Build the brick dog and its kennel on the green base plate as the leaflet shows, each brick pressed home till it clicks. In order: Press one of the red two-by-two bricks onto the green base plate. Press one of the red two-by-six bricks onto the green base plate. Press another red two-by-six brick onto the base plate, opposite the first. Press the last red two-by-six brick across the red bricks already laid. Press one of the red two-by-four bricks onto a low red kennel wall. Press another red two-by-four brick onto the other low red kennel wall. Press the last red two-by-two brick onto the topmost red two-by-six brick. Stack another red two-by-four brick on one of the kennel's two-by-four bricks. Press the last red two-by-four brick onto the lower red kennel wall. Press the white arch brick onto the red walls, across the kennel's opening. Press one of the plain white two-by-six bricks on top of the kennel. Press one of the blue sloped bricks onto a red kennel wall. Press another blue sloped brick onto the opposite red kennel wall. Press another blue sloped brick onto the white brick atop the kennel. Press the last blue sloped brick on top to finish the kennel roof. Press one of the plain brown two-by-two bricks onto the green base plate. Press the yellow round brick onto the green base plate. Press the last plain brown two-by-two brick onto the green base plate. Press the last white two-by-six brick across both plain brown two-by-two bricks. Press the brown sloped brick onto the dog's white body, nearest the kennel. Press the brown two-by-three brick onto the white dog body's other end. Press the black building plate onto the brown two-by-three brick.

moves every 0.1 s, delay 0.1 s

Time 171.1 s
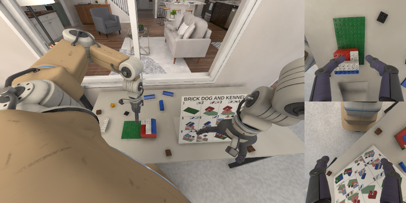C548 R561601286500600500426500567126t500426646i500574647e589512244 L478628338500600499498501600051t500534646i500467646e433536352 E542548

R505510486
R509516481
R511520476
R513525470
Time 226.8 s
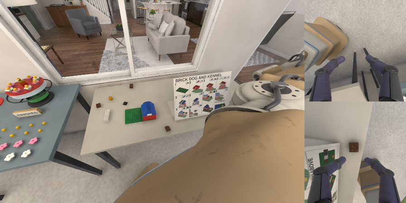C548 R641644356499600500532500405045t500468646i500530647e613541318 L392629224500600499400500508051t500534646i500467646e373537180 E458548

R503500500
hold
hold
hold
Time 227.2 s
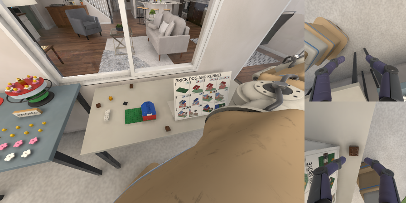C548 R643644356500600500534500406045t500468646i500530647e612542320 L392629224500600499400500508051t500534646i500467646e373537180 E458548

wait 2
R499498498
hold
R500498498
hold
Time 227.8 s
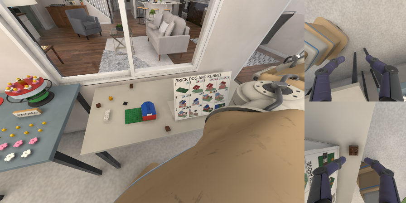C548 R643644356500600500534500406045t500468646i500530647e612542319 L392629224500600499400500508051t500534646i500467646e373537180 E458548

hold
R501506502500499500500
R504513506500499499500
R507511509502499498500
R503510503501499499500
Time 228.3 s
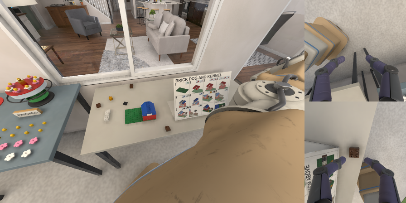C548 R644648357500600500535500406045t500468646i500530647e610544323 L392629224500600499400500508051t500534646i500467646e373537180 E458548

R501509501501499499500
R498511498500499501500e487520513
R496512495e491527507
R495513492499500502500t500502500i500497500e496526498
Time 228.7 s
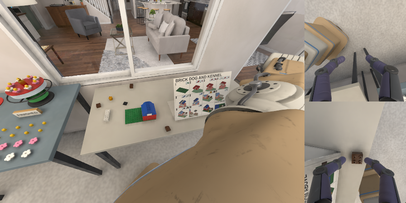C548 R645651360503600501536500407046t500468646i500531647e604548329 L392629224500600499400500508051t500534646i500467646e373537180 E458548

R498507495t500505500i500495500e501513496
R500502496i500495500
Rt500505500i500495500
Rt500505500i500495500
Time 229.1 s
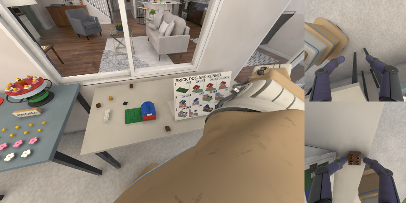C548 R644656358501600499536499407038t500472646i500527647e603554329 L392629224500600499400500508051t500534646i500467646e373537180 E458548

Rt500505500i500495500
Rt500505500i500495500
Rt500501499i500498499
Rt500513495i500480492
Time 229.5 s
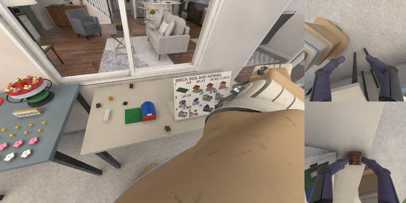C548 R644656358501600500536500407029t500477646i500523647e603554329 L392629224500600499400500508051t500534646i500467646e373537180 E458548

Rt500524489i500465482
Rt500530485i500458475
R500493501i500459477
R502485503501500499500t500529486e503477503
